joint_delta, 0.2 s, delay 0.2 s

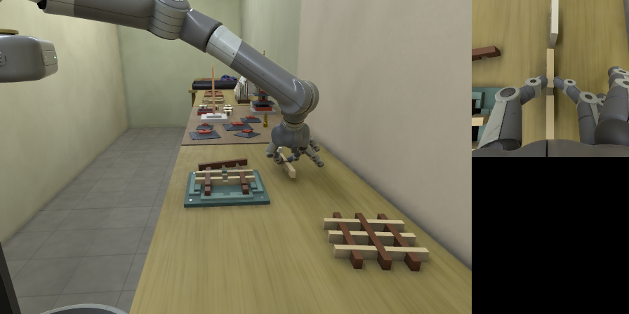R joints -19 93 -54 62 85 86 -63, 785 58 45, 23 54 -81, 95 -32 6, 7, tips 0 -17 175, 30 111 168, 0 14 178, -30 110 169. Torso joints 887. Camera 275 -767 378, 36 88 -32, 93 -38 0

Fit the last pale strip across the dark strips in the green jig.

R426424498698556481498493t500521491i500487508m500467482r500498501 T499
